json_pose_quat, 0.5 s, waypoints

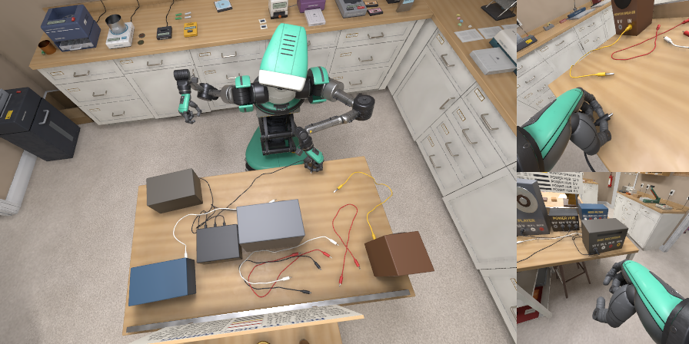R 254 -461 155, 28 39 -87, 82 -58 0, 14, tips 17 26 107, 17 67 108, 6 44 74, -10 41 66, -21 39 59. L 559 97 21, 27 -16 -95, -44 -90 2, 0, tips 18 -35 106, 19 -56 108, 6 -45 63, -10 -43 56, -22 -42 51. Base. Camera 1047 -177 1110, -43 0 -90, 11 99 -5
{"right": {"position": [0.254, -0.461, 0.155], "rotation": [0.114, -0.860, -0.445, -0.223], "gripper": 0.014, "thumb": [0.017, 0.026, 0.107], "index": [0.017, 0.067, 0.108], "middle": [0.006, 0.044, 0.074], "ring": [-0.010, 0.041, 0.066], "little": [-0.021, 0.039, 0.059]}, "left": {"position": [0.559, 0.097, 0.021], "rotation": [0.047, 0.962, -0.221, 0.153], "gripper": 0.000, "thumb": [0.018, -0.035, 0.106], "index": [0.019, -0.056, 0.108], "middle": [0.006, -0.045, 0.063], "ring": [-0.010, -0.043, 0.056], "little": [-0.022, -0.042, 0.051]}, "base": [0.000, 0.000, 0.000]}

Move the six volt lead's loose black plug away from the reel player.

{"right": {"position": [0.254, -0.461, 0.156], "gripper": 0.015}, "left": {"position": [0.567, 0.111, 0.002], "rotation": [0.033, 0.978, -0.166, 0.124], "thumb": [0.019, -0.043, 0.102], "index": [0.021, -0.047, 0.102], "middle": [0.006, -0.046, 0.062], "ring": [-0.010, -0.044, 0.055], "little": [-0.022, -0.042, 0.050]}}
